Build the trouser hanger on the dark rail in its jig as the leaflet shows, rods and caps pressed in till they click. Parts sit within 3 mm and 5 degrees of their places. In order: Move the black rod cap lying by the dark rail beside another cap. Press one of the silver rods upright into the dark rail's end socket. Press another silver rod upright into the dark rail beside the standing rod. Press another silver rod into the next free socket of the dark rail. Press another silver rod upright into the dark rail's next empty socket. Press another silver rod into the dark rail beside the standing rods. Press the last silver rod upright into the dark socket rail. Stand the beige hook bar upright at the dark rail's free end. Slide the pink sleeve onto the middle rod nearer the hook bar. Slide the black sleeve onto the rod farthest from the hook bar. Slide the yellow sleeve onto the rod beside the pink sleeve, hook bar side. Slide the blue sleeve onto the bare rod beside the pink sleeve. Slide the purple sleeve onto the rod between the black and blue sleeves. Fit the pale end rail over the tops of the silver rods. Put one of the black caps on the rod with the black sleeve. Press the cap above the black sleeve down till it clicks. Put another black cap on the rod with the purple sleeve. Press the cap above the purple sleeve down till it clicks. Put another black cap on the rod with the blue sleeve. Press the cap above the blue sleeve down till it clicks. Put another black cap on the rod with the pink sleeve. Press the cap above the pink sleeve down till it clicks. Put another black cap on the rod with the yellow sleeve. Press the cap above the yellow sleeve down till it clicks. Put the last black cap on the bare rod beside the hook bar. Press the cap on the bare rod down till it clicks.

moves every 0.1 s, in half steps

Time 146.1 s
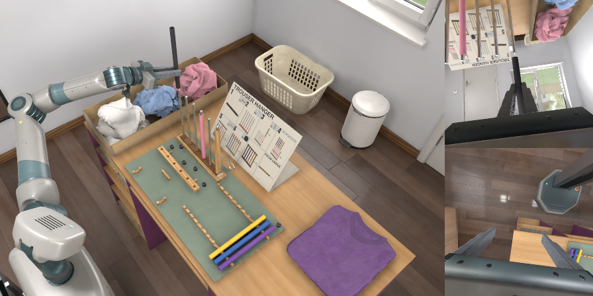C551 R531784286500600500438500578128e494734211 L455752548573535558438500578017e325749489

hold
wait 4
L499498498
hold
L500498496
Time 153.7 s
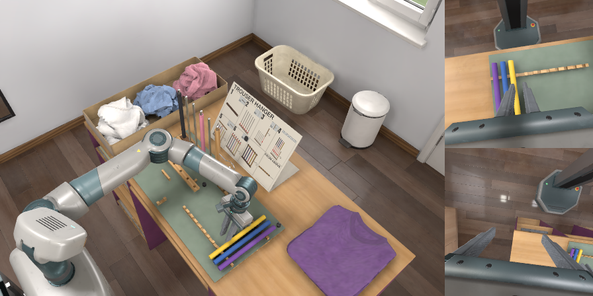C551 R531785285500600500438500578128e494733211 L503844413475595480437500578021e443766462

L505516481
hold
hold
hold
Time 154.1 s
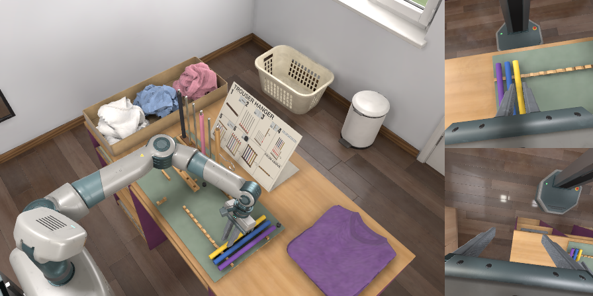C551 R531785286500600500438500578128e494733211 L504847411473594478437500578021e445768459

hold
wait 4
L497498502
L495498503
hold
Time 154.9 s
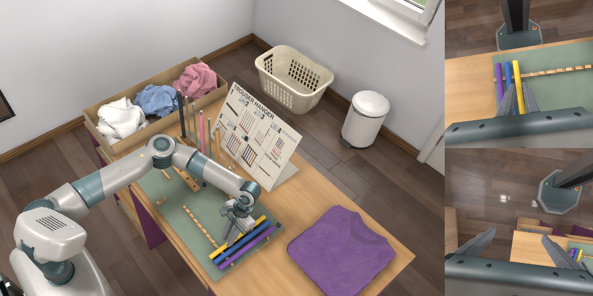C551 R531785285500600500438500578128e494733211 L504847411473594478437500578021e445768460

hold
hold
L497508502
L497518502
L497526502
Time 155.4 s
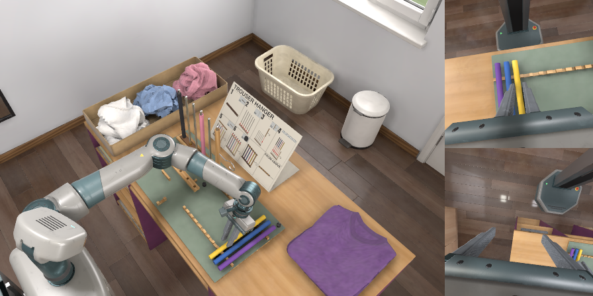C551 R531785285500600500438500578128e494733211 L504848411473594478437500578021e445769460

L497526499
L497526499
L497524499
L497518499
